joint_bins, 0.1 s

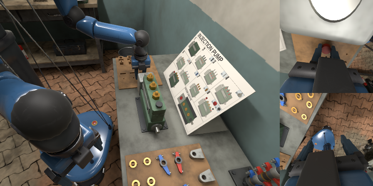R joints 30 -8 121 0 -113 0, 333 -360 181, 0 0 -100, -50 -87 0, 94. L joints -9 4 83 0 -86 -67, 452 154 40, 0 0 -100, -97 -23 0, 31. Torso joints 795. Base. Camera 476 -474 590, -2 67 -74, 100 7 3

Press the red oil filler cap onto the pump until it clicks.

128 128 128 128 128 128 255 126 129 139 128 116 130 64 128 128 128 128
